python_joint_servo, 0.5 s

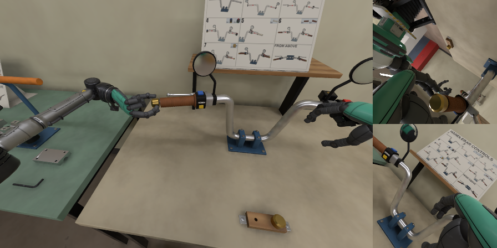R joints 76 119 -72 136 106 -18 -11, 423 -340 265, 43 17 -89, 83 32 46, 54, tips 15 12 124, 23 81 125, 6 81 125, -10 41 66, -22 40 59. L joints 73 45 -63 63 -27 93 -17, 553 143 257, 32 -95 6, 90 32 30, 45, tips 16 -17 124, 24 -77 125, 6 -77 125, -10 -41 64, -22 -40 58. Torso joints 245. Base. Head 3 34. Camera 143 4 524, 75 4 -66, 5 -100 -1
right.servo_j([1.321, 2.080, -1.264, 2.368, 1.856, -0.307, -0.192])
right.gripper.move(0.054)
right.move_thumb(0.015, 0.012, 0.124)
right.move_index(0.023, 0.081, 0.125)
right.move_middle(0.006, 0.081, 0.125)
right.move_ring(-0.010, 0.041, 0.066)
right.move_little(-0.022, 0.040, 0.059)
left.servo_j([1.268, 0.793, -1.102, 1.102, -0.470, 1.625, -0.291])
left.gripper.move(0.045)
left.move_thumb(0.016, -0.017, 0.124)
left.move_index(0.024, -0.077, 0.125)
left.move_middle(0.006, -0.077, 0.125)
left.move_ring(-0.010, -0.041, 0.064)
left.move_little(-0.022, -0.040, 0.058)
torso.move(0.245)
base.move(0.000, 0.000, 0.000)
head.move(0.050, 0.601)

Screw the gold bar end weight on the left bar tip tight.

right.servo_j([1.321, 2.080, -1.265, 2.368, 1.858, -0.307, -0.194])
right.gripper.move(0.053)
right.move_index(0.024, 0.081, 0.125)
right.move_little(-0.021, 0.040, 0.059)
left.servo_j([1.173, 0.724, -1.125, 0.977, -0.032, 1.614, 0.589])
left.gripper.move(0.046)
left.move_index(0.023, -0.078, 0.125)
left.move_middle(0.006, -0.077, 0.126)
left.move_ring(-0.010, -0.040, 0.066)
left.move_little(-0.021, -0.040, 0.059)
